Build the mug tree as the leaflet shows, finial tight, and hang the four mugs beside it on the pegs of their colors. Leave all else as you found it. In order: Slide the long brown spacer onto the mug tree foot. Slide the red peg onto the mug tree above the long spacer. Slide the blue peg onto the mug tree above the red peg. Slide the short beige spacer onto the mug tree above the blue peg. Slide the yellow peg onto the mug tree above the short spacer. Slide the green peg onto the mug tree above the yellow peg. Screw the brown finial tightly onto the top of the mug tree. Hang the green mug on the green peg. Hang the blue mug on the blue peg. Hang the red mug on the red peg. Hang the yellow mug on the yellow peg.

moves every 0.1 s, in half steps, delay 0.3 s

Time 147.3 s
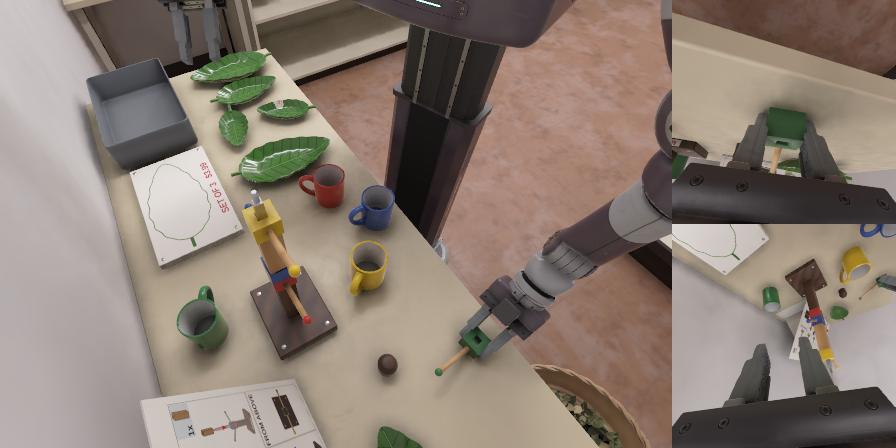C556 R445585388504571430600500505035e447476430 L560672297450580466556500417037e590557314

L436406509501536502500
L429402509501540502500
L429400509501540502500
L429402509501540502500
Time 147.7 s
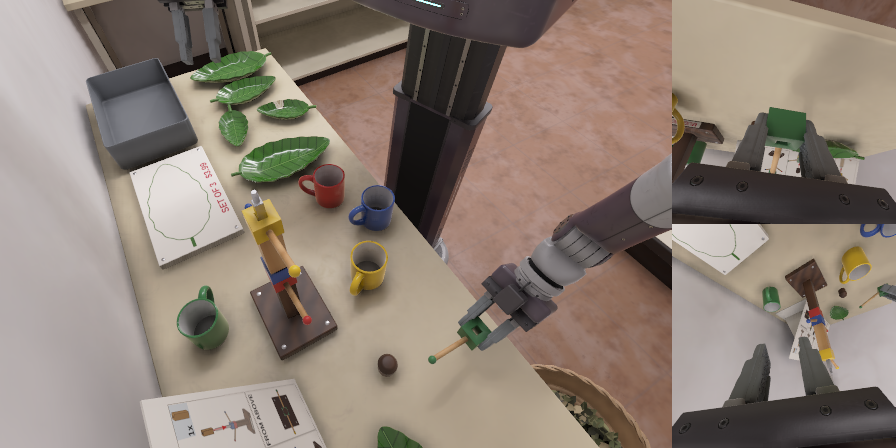C556 R445585388504571430600500505035e447476430 L553656298447580473544499410037e584538308

L430402511501540502500
L431402512499540503500
L432402510499542503500
L432402510501542502500
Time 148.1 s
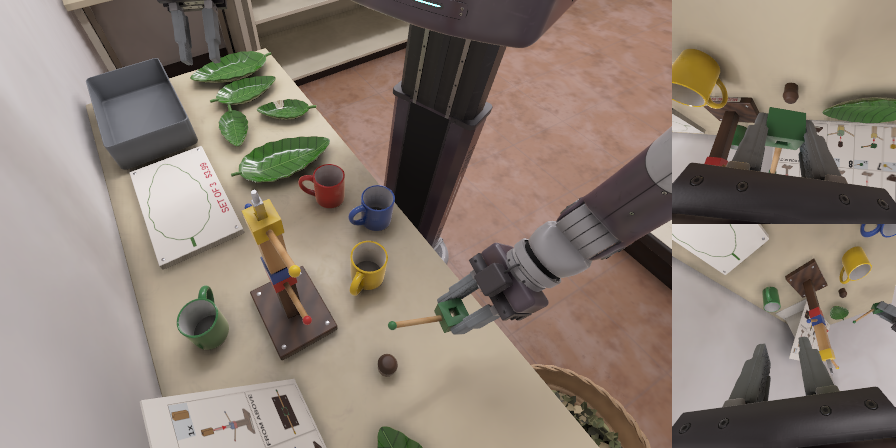C556 R445586388504571430600500505035e447476430 L540638299442580487521499402037e574522306

L433402509503540501500
L434402510501540502500
L434402510501540502500
L434402510501540502500
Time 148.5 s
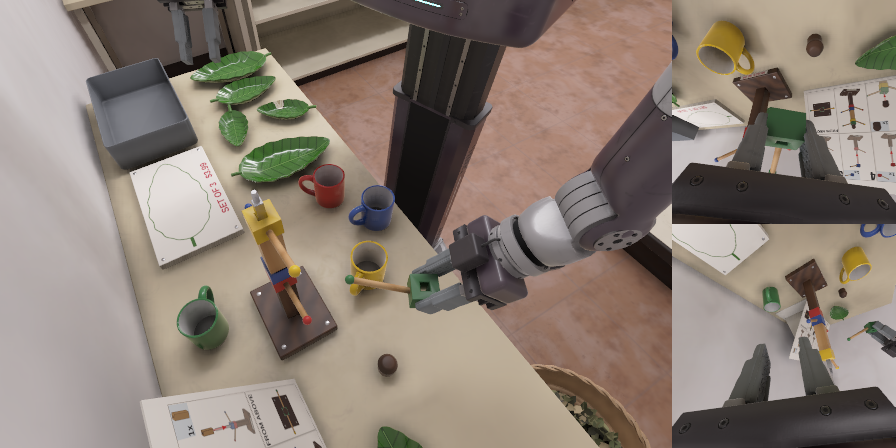C556 R445585388504571430600500505035e447476430 L526618301440580504493499400037e562503309

L436404509503540501500
L434408510501540502500
L434414513500540500500
L430428520500540500500
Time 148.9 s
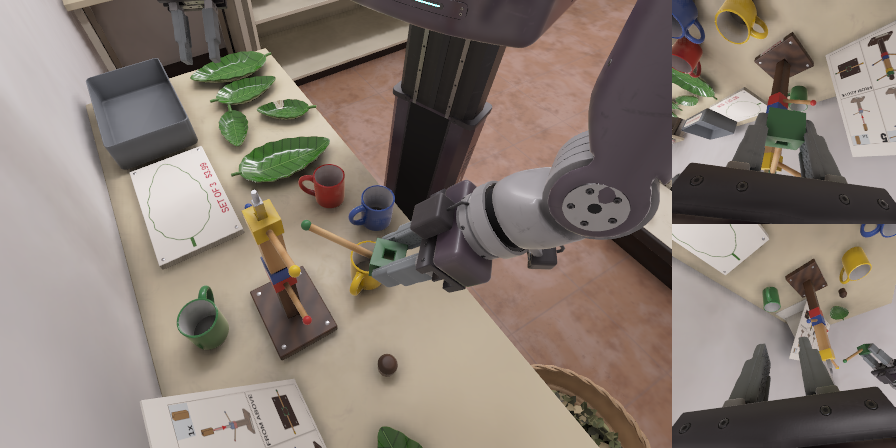C556 R445585388504571430600500505035e447476430 L512598302444580520465499406037e552488316

L428444523500540500500
L424460528501540502500
L421474532501540502500
L420488537501540502500
